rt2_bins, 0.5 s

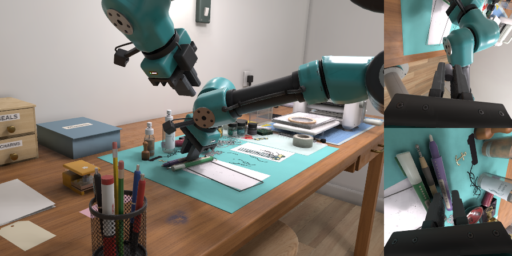R 955 -184 30, 48 -10 -87, 85 -16 49, 17. L 826 0 240, -3 -70 -72, 5 -72 69, 14. Camera 412 523 322, 59 -77 -24, -79 -61 3

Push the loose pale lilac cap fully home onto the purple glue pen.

0 127 128 138 128 128 128 207 128 128 128 128 128 128 232
